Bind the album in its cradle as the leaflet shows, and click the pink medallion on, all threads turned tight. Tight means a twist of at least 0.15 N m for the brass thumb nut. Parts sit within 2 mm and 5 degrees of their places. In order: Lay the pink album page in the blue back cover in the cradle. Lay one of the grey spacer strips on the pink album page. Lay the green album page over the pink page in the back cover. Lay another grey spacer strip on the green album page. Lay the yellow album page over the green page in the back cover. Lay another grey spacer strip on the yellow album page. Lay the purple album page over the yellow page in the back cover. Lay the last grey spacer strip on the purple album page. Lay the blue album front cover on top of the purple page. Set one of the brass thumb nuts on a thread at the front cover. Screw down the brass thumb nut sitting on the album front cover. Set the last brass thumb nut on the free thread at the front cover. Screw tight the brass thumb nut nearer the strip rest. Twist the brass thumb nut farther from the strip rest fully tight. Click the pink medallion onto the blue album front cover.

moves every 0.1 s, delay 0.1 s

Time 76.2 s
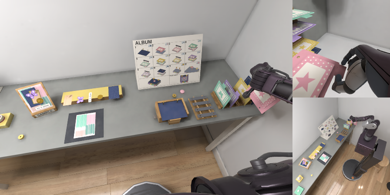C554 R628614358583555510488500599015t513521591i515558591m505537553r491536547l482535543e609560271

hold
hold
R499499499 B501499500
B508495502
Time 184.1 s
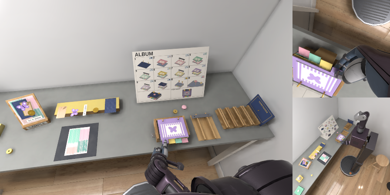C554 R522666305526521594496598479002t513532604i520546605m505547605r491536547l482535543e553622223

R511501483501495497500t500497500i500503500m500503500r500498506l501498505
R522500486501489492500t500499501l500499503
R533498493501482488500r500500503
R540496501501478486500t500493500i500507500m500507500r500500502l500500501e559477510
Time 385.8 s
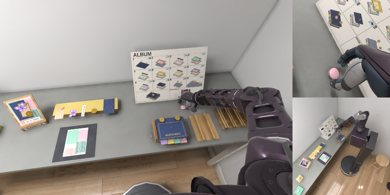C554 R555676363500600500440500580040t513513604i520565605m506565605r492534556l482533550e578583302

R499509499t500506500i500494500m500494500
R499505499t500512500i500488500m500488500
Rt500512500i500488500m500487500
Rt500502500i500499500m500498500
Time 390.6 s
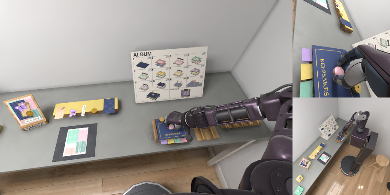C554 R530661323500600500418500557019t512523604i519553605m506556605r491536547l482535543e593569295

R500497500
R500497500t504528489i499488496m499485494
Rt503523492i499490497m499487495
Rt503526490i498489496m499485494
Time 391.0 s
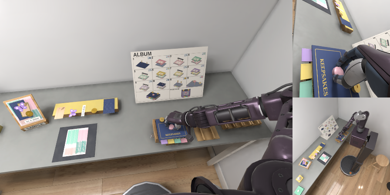C554 R530660323500600500418500558019t513524604i520553605m506556605r491536547l482535543e594569295

Rt503529488i497487495m498483492
Rt504530487i498486495
R499500500
R499502500t503523491i499489496m500486494
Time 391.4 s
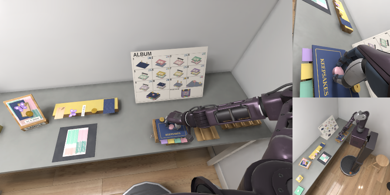C554 R530660323500600500418500558018t513524604i520553605m503556605r491536547l482535543e594569295

R499502500t500508498i499497499m501495499
Rt499499500i499501500m501502500
Rt499497500i499503500m501504500
Rt499496500i499505500m500505500
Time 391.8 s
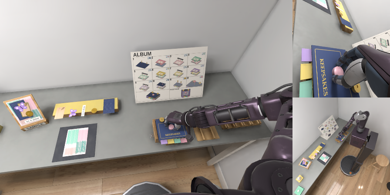C554 R530661323500600500418500558022t513522604i520555605m504557606r491536547l482535543e593569295

Rt500493500i499508500m501507500r500499504l500500502
Rm501504500r500499503l500499503
Rt500497500i500504500m501501500r500498506l501498505
R499499499t500497500i501504500m500502500r500500503l500499503
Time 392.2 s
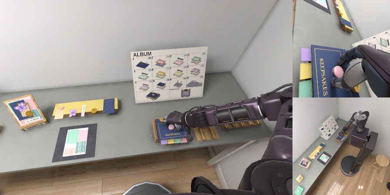C554 R530661323500600500418500558036t513515604i519563605m505564606r491535550l482534546e593569295

R499492499r500500503l500500503
R500484500t500495500i500505500m500505500r500500502l500500502
R503476500501502500500t500489500i500511500m500511500
R507472499501504501500
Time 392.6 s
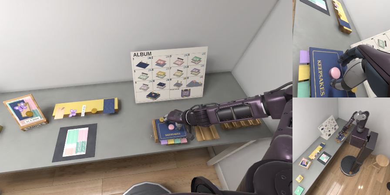C554 R531657323500600500418500558042t513512604i520567605m505567606r492534554l482533549e594567295

R517472498501509502500r500500501l500500501
R526473498502513502500i500502500
R531476497502515503500
R531478498502515503500r500499501
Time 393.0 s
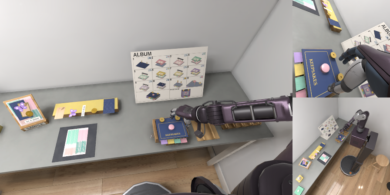C554 R539645323498600503428496569060t513503604i520576605m505575606r492534555l482533550e602560286

R524483499502512502500
R516488500501509501500
R507494500
R502498500500502500500
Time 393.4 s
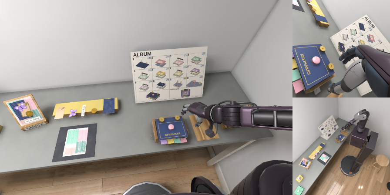C554 R548639323495600506440493580060t513503604i520576605m505575606r492533556l482533550e609556274

hold
hold
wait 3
R498501500
hold
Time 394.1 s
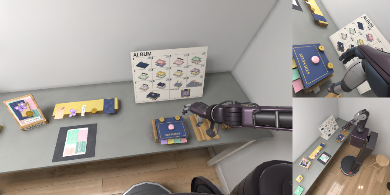C554 R549639322495600506440493580060t513503604i520576605m505575606r492533556l482533550e609556273

hold
hold
hold
hold
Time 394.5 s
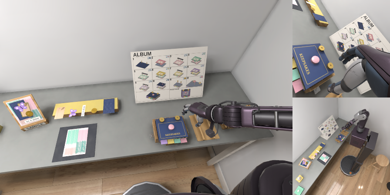C554 R548639323495600506440493580060t513503604i520576605m505575606r492533556l482533550e609556273

hold
hold
hold
hold
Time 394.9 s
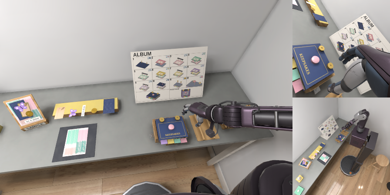C554 R548639323495600506440493580060t513503604i520576605m505575606r492533556l482533550e609556273

hold
hold
hold
hold
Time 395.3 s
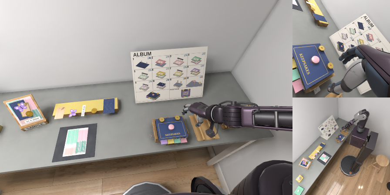C554 R548639323495600506440493580060t513503604i520576605m505575606r492533556l482533550e609556273

done
